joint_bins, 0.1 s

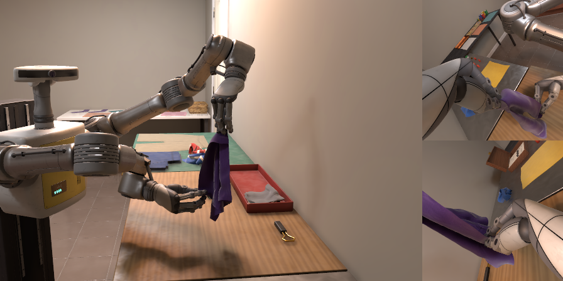R joints 98 35 -92 124 -163 107 33, 628 -5 163, 85 53 -1, 52 -83 -20, 0, tips 17 44 134, 26 53 136, 3 49 135, -12 51 131. L joints 111 31 -58 49 123 -92 -40, 690 -14 372, 0 0 -100, 8 100 0, 0, tips 17 -41 136, 24 -52 135, 9 -53 137, -11 -51 131. Torso joints 556. Base. Camera 997 -1060 571, -30 93 -21, 95 31 1

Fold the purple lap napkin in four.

133 132 124 131 131 122 128 0 128 128 128 128 128 128 128 128 128 128 128 128 127 131 127 131 128 130 131 0 128 128 128 128 128 128 128 128 128 128 128 128 127 128 128 128
